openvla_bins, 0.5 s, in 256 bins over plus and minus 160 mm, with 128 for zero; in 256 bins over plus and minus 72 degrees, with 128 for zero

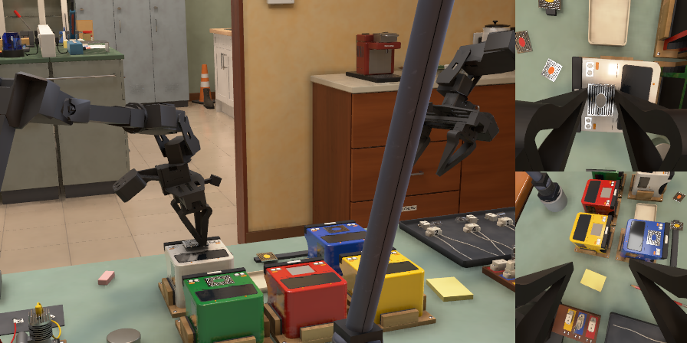R 283 -7 1156, -41 90 -13, -55 -13 83, 66. L -101 111 1168, 20 93 30, 30 23 -93, 31. Camera 494, -2 -97 -25

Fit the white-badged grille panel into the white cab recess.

128 128 128 128 128 128 254 128 132 130 129 128 128 117
